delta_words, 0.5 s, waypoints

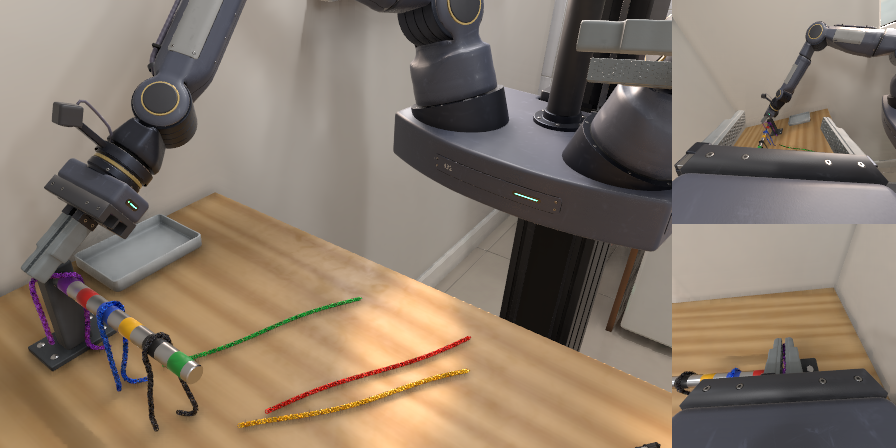R -321 362 502, -53 53 -66, -78 0 62, 4. L 213 126 465, -88 7 47, 45 44 78, 110. Camera 1313, 0 52 85, 100 0 0

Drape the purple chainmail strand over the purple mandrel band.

R left 1 near 1 open 25 L right 0
